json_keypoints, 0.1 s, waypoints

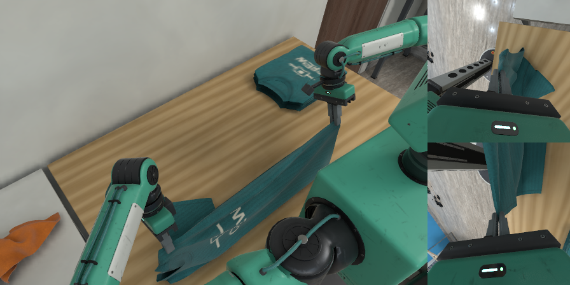R 354 -215 247, -40 -4 -92, 91 9 -40, 4. L 287 405 245, -39 -3 -92, 91 9 -40, 4. Base. Camera -27 489 989, 53 -35 -77, -55 -83 0
{"right": {"points": [401.3, -210.6, 356.9, 342.8, -216.2, 251.6, 364.9, -213.9, 242.0]}, "left": {"points": [333.9, 408.8, 355.6, 297.6, 406.1, 240.7, 275.6, 403.9, 250.2]}, "base": [0.0, 0.0, 0.000]}

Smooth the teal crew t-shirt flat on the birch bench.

{"right": {"points": [428.9, -205.3, 337.0, 369.9, -210.6, 231.8, 393.2, -208.2, 221.8]}, "left": {"points": [361.0, 414.5, 345.9, 326.1, 411.9, 230.4, 302.5, 409.5, 240.4]}}
